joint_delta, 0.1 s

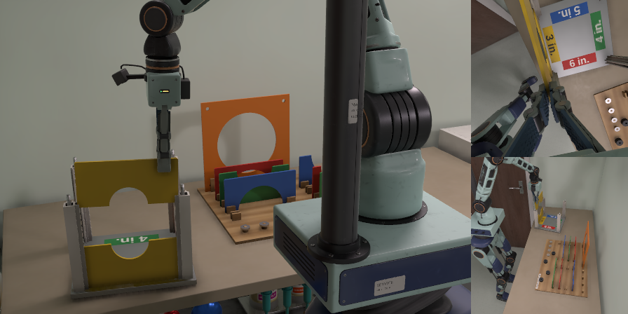R joints -2 22 46 112 -17 51 -25, 354 294 278, 0 5 -100, 99 -15 0, 4. Torso joints 438. Base. Camera -798 524 696, 90 -30 -33, -32 -95 -2

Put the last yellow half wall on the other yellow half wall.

R460535473500460484538496 B500500500
